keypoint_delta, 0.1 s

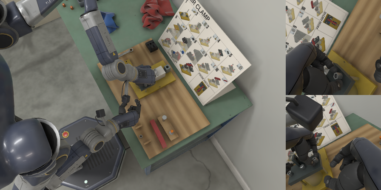R -62 910 334, 9 47 88, 100 0 -10, 10, tips 15 29 124, 15 64 125, 6 43 74, -10 40 66, -21 39 59. L -5 930 424, -3 98 21, -99 0 -11, 7, tips 16 -31 124, 16 -62 125, 6 -45 63, -10 -42 57, -22 -41 52. Base. Camera 1049, -2 93 37, 100 2 0

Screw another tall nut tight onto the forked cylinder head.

R500500499496500501505500500t500501500i500500500m500500500r500500499l500500500 L511501501480499482480499509t500501500i500500500m500501508r500502507l501502506 B500500500
